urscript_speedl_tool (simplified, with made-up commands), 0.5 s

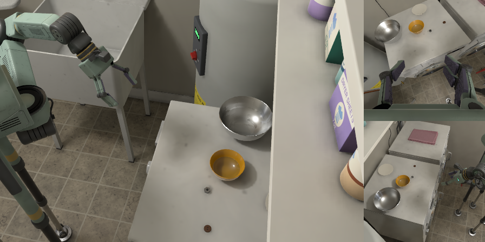R -177 767 773, 60 75 -28, -56 14 -82, 90. Camera 1033, 1 76 65, 100 -1 0

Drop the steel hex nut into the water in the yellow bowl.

speedl(in_tool([0.042, -0.023, 0.125, 0.00, -0.14, -0.20]), a=5)
rq_move(97)
